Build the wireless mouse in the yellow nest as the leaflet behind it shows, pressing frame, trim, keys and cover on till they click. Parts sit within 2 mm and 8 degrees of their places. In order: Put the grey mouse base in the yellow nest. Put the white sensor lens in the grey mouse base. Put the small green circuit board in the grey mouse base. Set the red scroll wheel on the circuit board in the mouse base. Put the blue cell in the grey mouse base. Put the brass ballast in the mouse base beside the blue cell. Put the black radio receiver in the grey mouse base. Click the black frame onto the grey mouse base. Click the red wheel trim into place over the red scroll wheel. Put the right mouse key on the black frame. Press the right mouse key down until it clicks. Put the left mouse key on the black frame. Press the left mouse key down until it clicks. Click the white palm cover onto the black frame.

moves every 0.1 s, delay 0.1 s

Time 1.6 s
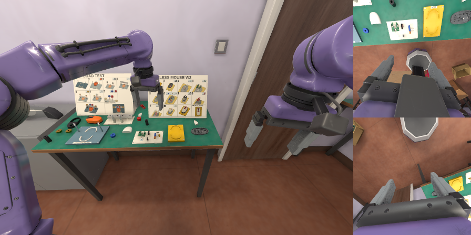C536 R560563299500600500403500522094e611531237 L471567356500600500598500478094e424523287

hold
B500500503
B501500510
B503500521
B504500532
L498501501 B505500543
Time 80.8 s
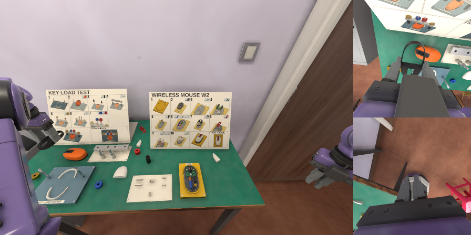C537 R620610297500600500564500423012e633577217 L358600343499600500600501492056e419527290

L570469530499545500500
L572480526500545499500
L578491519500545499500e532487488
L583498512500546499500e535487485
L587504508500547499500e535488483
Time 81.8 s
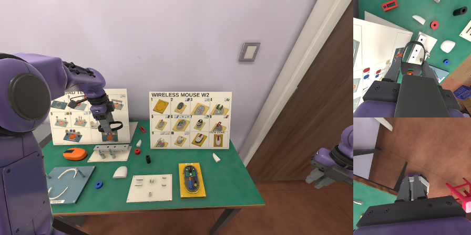C537 R620609297500600500564500423012e633577217 L423594355499600500517500402056e445515278

L584516475500548499500
L583516472500548499500e516493477
L582517470499548499500e515495479
L581517467499549499500e514496481
L580516463499549499500
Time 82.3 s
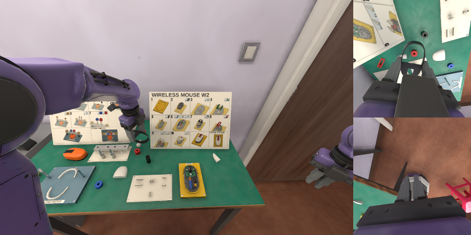C536 R620609297500600500564500423012e633577218 L457601344499600500451500413056e453512268

L578516459499548499500
L576516456500548499500
L575516454499547499500e499499495
L574516452499544499500e491500507
L573516453499539499500e487503520
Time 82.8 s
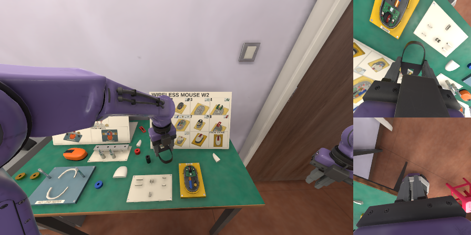C536 R620609297500600500564500423012e633577218 L489607328499600500407499463056e457511263

L567515456499529498500e490506527
L559514463500518498500e496509528
L542514473500509498500e502508522
L525514484
L512511493
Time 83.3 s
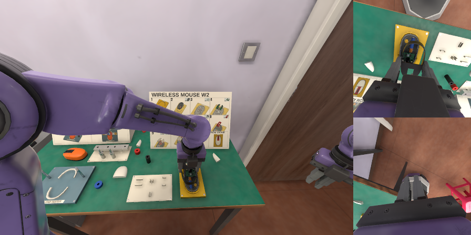C536 R620609297500600500564500423012e633577218 L512614312499600500400499495056e455513271

L504508498
hold
hold
hold
L500500500
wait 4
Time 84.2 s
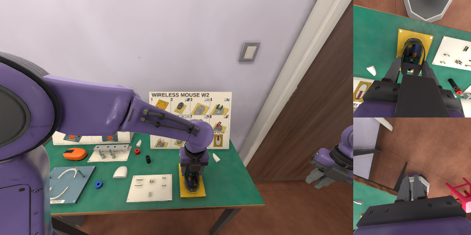C536 R620610297500600500564500423012e633577217 L514616311500600500400500495056e456514273

hold
L501505500
L501510500501500499500
L501514500
L500515500
L500514500
L500514500
